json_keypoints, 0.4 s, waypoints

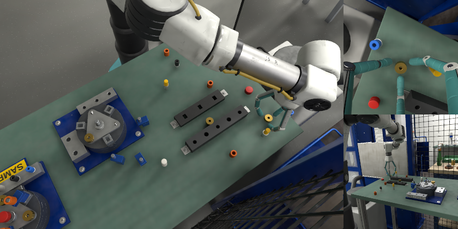R 698 -175 17, 0 0 -100, -51 -86 0, 39, tips 0 -26 199, 22 13 199, -22 13 200. Base. Camera 593 -598 742, -21 35 -91, 86 51 -1
{"arm": {"points": [697.9, -175.3, 137.2, 712.6, -149.7, 17.2, 682.8, -200.4, 17.1], "thumb": [0.0, -25.9, 199.5], "index": [22.5, 13.2, 199.2], "middle": [-22.2, 12.6, 199.8]}, "base": [0.0, 0.0, 0.000]}

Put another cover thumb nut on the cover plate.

{"arm": {"points": [697.9, -174.7, 135.0, 709.7, -154.4, 15.0, 686.1, -194.5, 14.9], "thumb": [0.0, -20.5, 199.5], "index": [14.8, 8.6, 199.2], "middle": [-16.9, 9.4, 199.8]}}
